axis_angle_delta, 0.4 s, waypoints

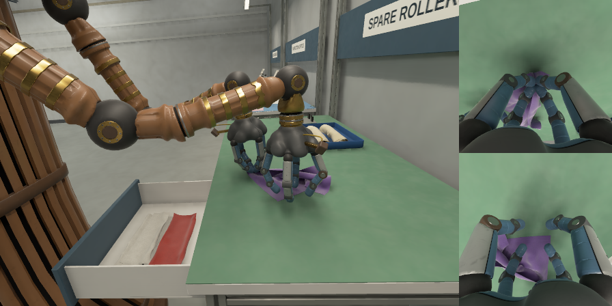R 773 -20 856, 3 -4 -100, -95 32 -4, 66, tips 0 -43 179, 42 0 179, 0 42 179, -42 0 179. L 671 145 851, 14 -2 -99, -59 80 -10, 6, tips 0 14 177, 12 -1 177, 0 -12 177, -10 1 176. Base. Camera 660 -610 1186, -9 93 -34, 100 7 -7

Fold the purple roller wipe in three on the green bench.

right position: 0.1 0.1 -0.5; gripper: 6.6; index: 0.0 0.0 0.0; middle: 0.0 -0.1 0.0; ring: 0.0 0.0 0.0
left position: 0.0 0.0 0.0; gripper: 0.0; thumb: 0.0 -0.3 -0.2; index: -0.4 0.1 -0.2; middle: 0.0 0.4 -0.2; ring: 0.2 -0.1 -0.1
base: 0.0 0.0 0.0
